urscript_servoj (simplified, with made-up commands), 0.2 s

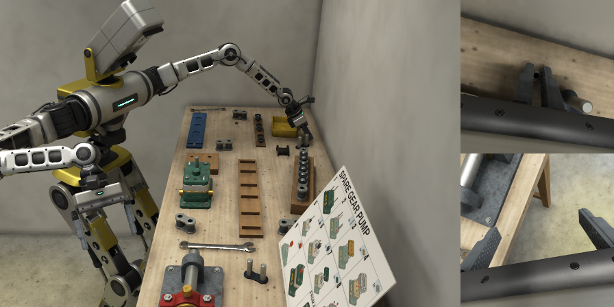R joints 106 90 -101 129 -121 80 69, 415 -409 134, 52 -27 -81, -46 -89 0, 110. L joints -61 133 -4 62 -26 16 5, 533 629 20, 48 30 -83, 54 -84 0, 12. Torso joints 349. Base. Camera 1094 -1014 826, -44 77 -47, 86 51 2
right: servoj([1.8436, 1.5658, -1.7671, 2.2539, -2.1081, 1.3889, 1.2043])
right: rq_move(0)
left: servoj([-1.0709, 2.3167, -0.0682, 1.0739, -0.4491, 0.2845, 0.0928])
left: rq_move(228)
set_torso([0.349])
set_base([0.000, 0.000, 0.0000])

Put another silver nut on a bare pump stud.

left: servoj([-1.0095, 2.3235, -0.1019, 1.1023, -0.4571, 0.3011, 0.0958])
left: rq_move(255)
set_base([0.000, 0.000, 0.0002])
